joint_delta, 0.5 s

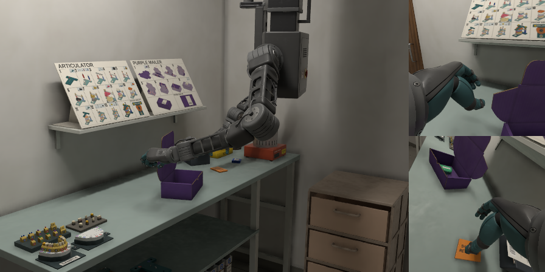R joints 20 73 -68 117 31 -24 27, 361 -256 112, -1 1 -100, 78 63 0, 78, tips 15 0 125, 24 93 126, 6 93 126, -10 40 66. L joints -23 54 -13 108 -47 -8 136, 478 313 181, 47 -55 -69, -88 -33 -33, 35, tips 15 -22 125, 23 -72 125, 6 -72 125, -10 -40 67. Torso joints 589. Base. Camera -300 1972 671, 31 -93 -20, -95 -32 0

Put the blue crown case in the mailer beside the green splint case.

R298625639468214593914500t500500500i500501500m500501500r500500500 L500500500500500499500499t500500500i500499500m500500500r500500500
